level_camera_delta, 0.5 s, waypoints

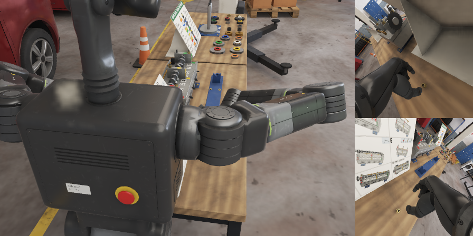R 138 734 1010, 0 100 0, -17 0 98, 28, tips 15 17 124, 15 77 126, 6 43 74, -10 40 66, -21 39 59. L -229 802 1108, 0 100 0, -56 0 -83, 28, tips 15 -17 125, 15 -77 126, 7 -43 74, -9 -40 66, -22 -39 60. Base. Camera 860, -1 55 84, 100 1 0

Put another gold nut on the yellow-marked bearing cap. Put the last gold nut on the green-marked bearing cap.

R524569490500439500501t500500500i499500500m500500500r500500499l500500499 L500501500500500500499t500500500i500500500m500500499r500500500l500500500 B500500500
